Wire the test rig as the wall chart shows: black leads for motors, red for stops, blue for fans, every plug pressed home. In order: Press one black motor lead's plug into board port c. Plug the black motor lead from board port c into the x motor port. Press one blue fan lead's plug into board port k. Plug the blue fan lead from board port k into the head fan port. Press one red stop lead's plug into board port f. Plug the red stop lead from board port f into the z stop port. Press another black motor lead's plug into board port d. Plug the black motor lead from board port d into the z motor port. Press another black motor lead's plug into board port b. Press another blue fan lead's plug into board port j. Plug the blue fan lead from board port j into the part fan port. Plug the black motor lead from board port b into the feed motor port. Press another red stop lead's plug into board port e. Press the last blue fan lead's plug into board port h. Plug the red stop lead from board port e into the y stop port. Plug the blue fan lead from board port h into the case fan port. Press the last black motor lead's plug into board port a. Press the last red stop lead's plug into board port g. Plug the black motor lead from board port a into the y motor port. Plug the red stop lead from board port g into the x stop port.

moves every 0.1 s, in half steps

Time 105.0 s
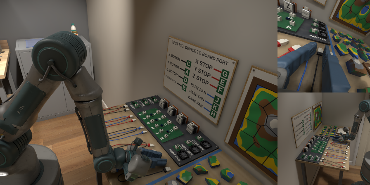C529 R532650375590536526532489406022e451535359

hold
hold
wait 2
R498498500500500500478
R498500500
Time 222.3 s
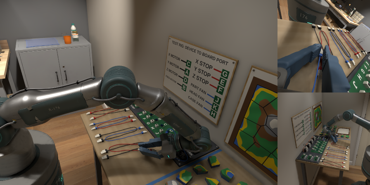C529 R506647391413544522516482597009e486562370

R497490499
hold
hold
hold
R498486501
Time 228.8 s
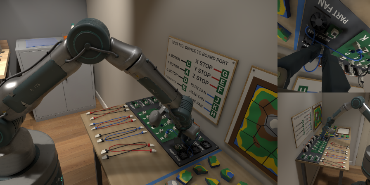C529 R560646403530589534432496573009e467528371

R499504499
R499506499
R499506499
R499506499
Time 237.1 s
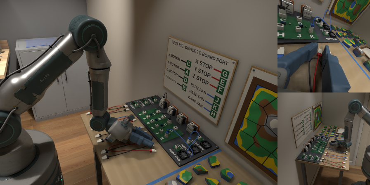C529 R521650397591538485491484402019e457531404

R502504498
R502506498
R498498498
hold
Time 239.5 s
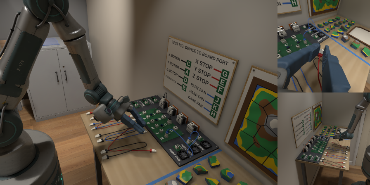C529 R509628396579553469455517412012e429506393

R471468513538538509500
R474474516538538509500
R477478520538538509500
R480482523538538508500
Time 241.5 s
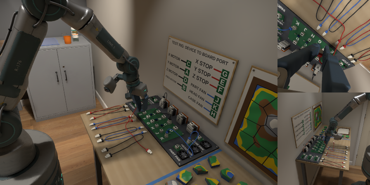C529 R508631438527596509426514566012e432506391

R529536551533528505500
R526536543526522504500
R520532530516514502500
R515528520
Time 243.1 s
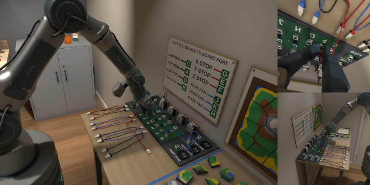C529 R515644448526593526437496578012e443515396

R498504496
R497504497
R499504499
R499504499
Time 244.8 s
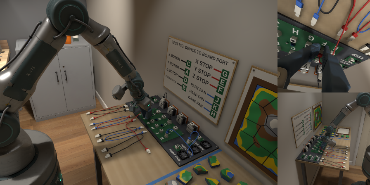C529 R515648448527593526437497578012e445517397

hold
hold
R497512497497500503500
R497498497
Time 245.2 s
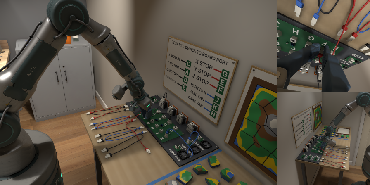C529 R515648448527593526437497578012e445517397

R497494497499500501500
R497492497500500500510
R497492497501500499506
hold
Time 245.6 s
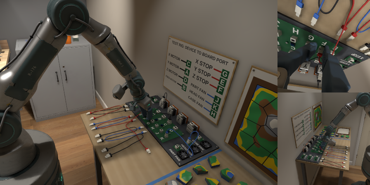C529 R515647448526593525437497577021e445516397

hold
R500496497500500500500
R499494499
R497490500
R494476497
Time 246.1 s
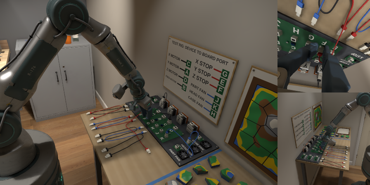C529 R515647448526593525437497578018e444516397

R490460493497498500500
R485440489486490504500
R485426484472480507500
R486424477459470509500
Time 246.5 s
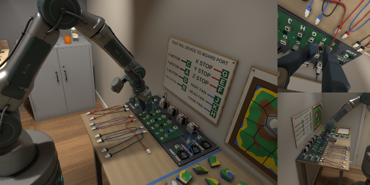C529 R513636447522596518432502573018e439511394

R487428470453464511511
R490438465447460513500
R493448464446460514500
R496460459446460512500
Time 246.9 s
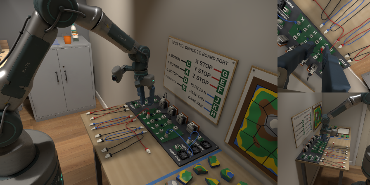C529 R511623440513599489414517548029e437511397

R498468454446460512500
R499478449446460512500
R500486444445460514500
R503496436446460512500
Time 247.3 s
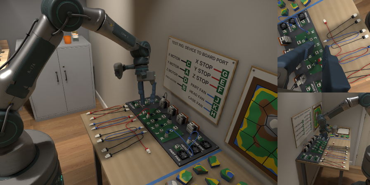C529 R511618431513589457403521514029e439516404

R503502429446460512500
R502512422446460512500
R504524416444460511500
R505538410444460512500
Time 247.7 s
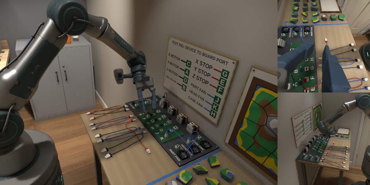C529 R513621415522570432403511480029e441519408

R504550406447460513500
R501560410451464511500
R500568418456468509500
R499568437467476506500
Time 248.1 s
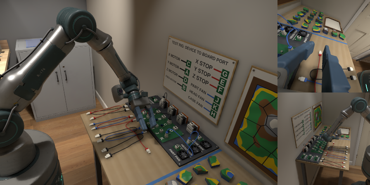C529 R514633398537546419411492455029e447527412

R500560454479484504500
R499546471490492502500
R497536483
R497522492
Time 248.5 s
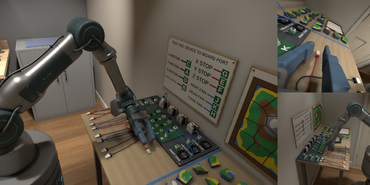C529 R514643391542538418415485449029e452534415

R500512496
hold
R500500496
hold
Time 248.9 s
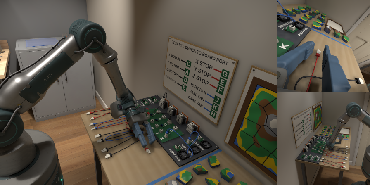C529 R514645391542539418415485449029e453536416

hold
hold
R498500499500500500490
R499504497503498499500
R500508496504498500500
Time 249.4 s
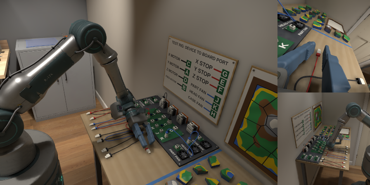C529 R514646391543539418415486449026e454536416

R501510494504498500500
R501510494
R501508494
R502508492
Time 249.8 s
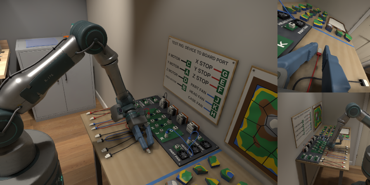C529 R515648390543541420416486448019e454536415

R502506492
R501506494
R501504494
R501504494
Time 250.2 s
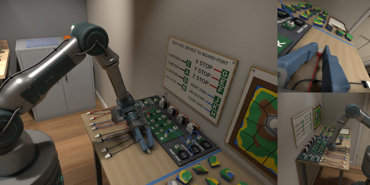C529 R515650389543541420416487448019e456538415

R503504495
R498498499
hold
hold
hold
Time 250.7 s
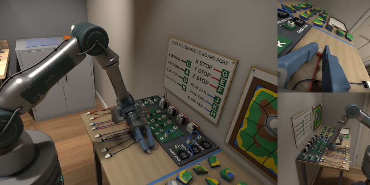C529 R515650389543541420416487448019e456538415

hold
hold
R497498496500500500481
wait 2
R499498497
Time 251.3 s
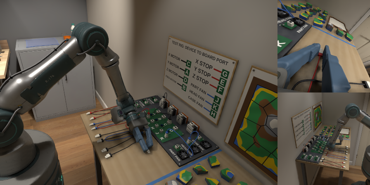C529 R515650389543541420416487448012e456538415

hold
hold
R500486500
R499472502503500499500
R498446513507506499500
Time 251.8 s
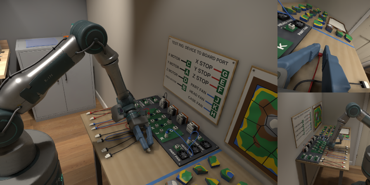C529 R515647389543541420416487448012e455536415

R500428529515512496500
R506416554525520494500
R508414574533526491500
R510420594539530491500
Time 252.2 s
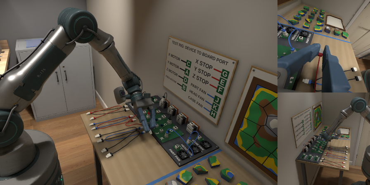C529 R517630402533554423408500460012e447526410

R511430605542530490500
R511440611543530490500
R512448614544532489500
R514458616544532489500
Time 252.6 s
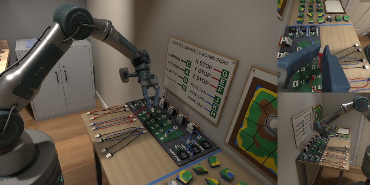C529 R519618426522574436402516485012e444523411

R514466615543532489500
R513476613544532489500
R514482610545534487500
R513490605545534488500
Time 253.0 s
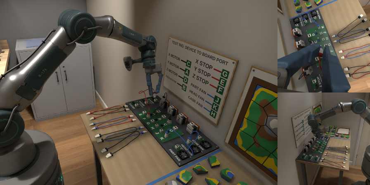C529 R523614449516589457404524514012e446527414

R513496602546532489500
R514504598546532489500
R513512594545532489500
R511520587545534489500
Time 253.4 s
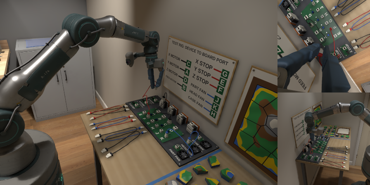C529 R525615470516597482412522543012e448531417

R512526580546534490500
R510534573545534489500
R510542567545532489500
R510552557545532487500
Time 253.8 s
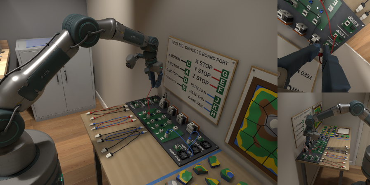C529 R528622485522597508427511567012e448531417

R509560547542532488500
R506568535534526491500
R504570524528520494500
R501562511517512495500
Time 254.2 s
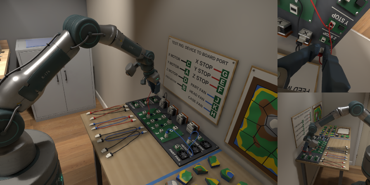C529 R529636493530592525440498580012e448532417

R499548502
R496530499
R497518498
R497508498
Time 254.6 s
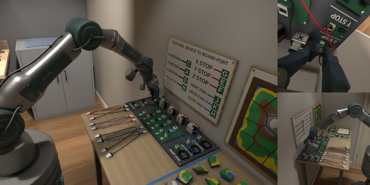C529 R529642493531591526441498580012e449534419

R498504496
R497502498
hold
R498498499
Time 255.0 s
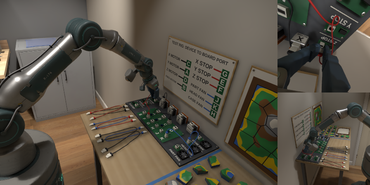C529 R529643493531591526441498580012e450535419

hold
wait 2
R498502496504498498500
R497506495507496498500
R497506495
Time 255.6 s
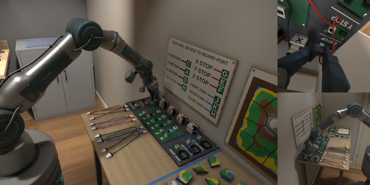C529 R529644493532590529439496579012e450535418

R498504496503498500500
R498504499
R498504499
R498504499
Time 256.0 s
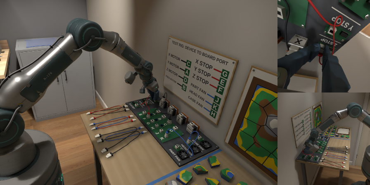C529 R529646493531590530439495579012e450535418

R497504497
R498506496
R498506496
R497506497
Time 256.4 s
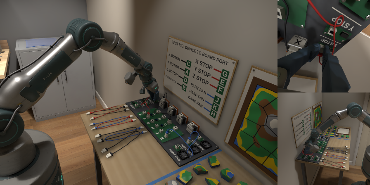C529 R529646493532590530439495579012e451535419

hold
hold
R497512497
R498518499497500503500
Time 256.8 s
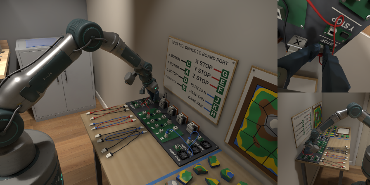C529 R529647493532590530439496579012e451535419

R500524497
R500528497498500506500
R500526497
R498528499
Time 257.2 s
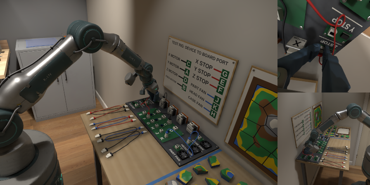C529 R529648493531590530439495579012e452537419

hold
R498528499496500505500
hold
hold
